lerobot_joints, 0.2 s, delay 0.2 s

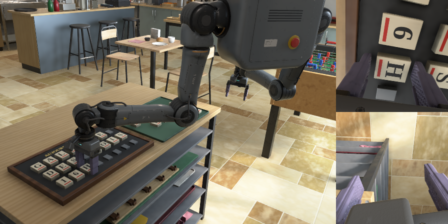R joints 11 1 -1 89 10 -96 32, 509 -265 59, 7 0 -100, -67 -74 -5, 94. L joints -1 0 86 98 8 -98 -148, 51 642 34, 0 1 -100, 81 58 1, 60. Torso joints 559. Base. Camera -928 718 688, 85 -33 -41, -34 -94 5
{"right_j1.pos": 10.7, "right_j2.pos": 1.2, "right_j3.pos": -0.5, "right_j4.pos": 89.4, "right_j5.pos": 10.2, "right_j6.pos": -96.0, "right_j7.pos": 32.4, "right_grip.pos": 100, "left_j1.pos": -0.8, "left_j2.pos": 0.3, "left_j3.pos": 86.4, "left_j4.pos": 97.7, "left_j5.pos": 7.5, "left_j6.pos": -97.6, "left_j7.pos": -148.2, "left_grip.pos": 64, "t1.pos": 558.8, "forward.pos": 0.0, "left.pos": 0.0, "turn_left.pos": 0.0}

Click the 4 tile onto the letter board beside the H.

{"right_j1.pos": 10.7, "right_j2.pos": 1.2, "right_j3.pos": -0.4, "right_j4.pos": 89.3, "right_j5.pos": 10.1, "right_j6.pos": -95.9, "right_j7.pos": 32.4, "right_grip.pos": 100, "left_j1.pos": -2.9, "left_j2.pos": -1.7, "left_j3.pos": 80.3, "left_j4.pos": 104.9, "left_j5.pos": 12.8, "left_j6.pos": -102.6, "left_j7.pos": -147.0, "left_grip.pos": 64, "t1.pos": 559.3, "forward.pos": 0.0, "left.pos": 0.1, "turn_left.pos": 0.0}
